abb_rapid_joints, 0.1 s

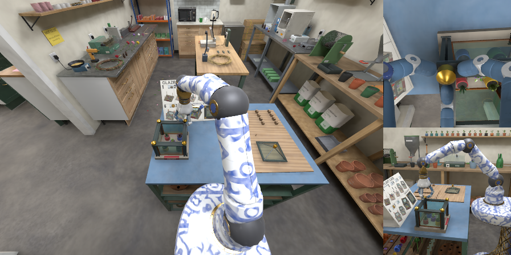R joints -13 35 12 79 -7 66 -122, 557 189 1047, -1 1 -100, -84 54 1, 30, tips 0 -24 132, 20 11 133, -20 12 132. Torso joints 582. Base. Head 0 49. Camera 18 151 1604, 66 0 -75, 0 -100 0
MoveAbsJ [-12.9,35.3,11.8,79.4,-6.8,66.2,-121.7], vmax, fine, tool0;
g_MoveTo 30.4;
Set_thumb [0.0,-23.5,132.3];
Set_index [20.1,11.5,132.6];
Set_middle [-19.9,11.5,132.3];
Set_torso [582.4];
Set_base [0.0,0.0,0.0];
Set_head [0.0,48.7];

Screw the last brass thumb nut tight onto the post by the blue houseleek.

MoveAbsJ [-8.8,35.7,18.2,79.8,-11.2,66.2,-146.6], vmax, fine, tool0;
g_MoveTo 30.1;
Set_thumb [0.0,-23.4,132.3];
Set_index [19.9,11.1,132.6];
Set_middle [-19.3,10.9,132.2];
Set_head [-0.1,48.7];
